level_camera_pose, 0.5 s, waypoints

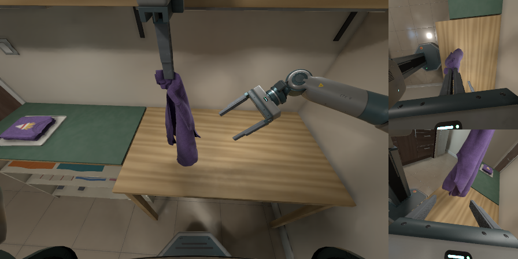R 134 402 384, -80 58 -18, -36 -21 91, 106. L -65 177 354, 0 100 0, 0 0 100, 4. Base. Head 0 48. Camera 690, 0 75 67, 100 0 0
R534601346420558482464479591106 L484544338500600500500500600004 B500500500 E500500

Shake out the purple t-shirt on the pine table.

R530597345409541494489490599101 L484544338500600500500500600006
